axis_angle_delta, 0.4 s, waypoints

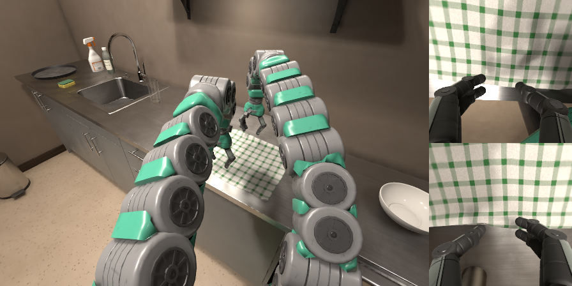R 700 -445 60, 0 0 -100, 80 60 0, 50, tips 0 -34 145, 12 33 147, -12 33 146. L 545 -223 60, 0 1 -100, -81 -59 0, 50, tips 0 34 146, 12 -33 147, -12 -33 147. Camera 31 -28 593, 74 -25 -63, -32 -95 0

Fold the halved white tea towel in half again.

right position: 0.6 0.8 0.1; rotation: 0.87 -0.17 -0.47 0.5; gripper: 5.0; thumb: 0.0 -0.1 0.1; index: 0.0 0.0 0.0; middle: 0.0 0.0 0.0
left position: 0.0 0.0 0.0; gripper: 5.0; thumb: 0.0 0.0 0.0; index: 0.0 0.0 0.0; middle: 0.0 0.0 0.0
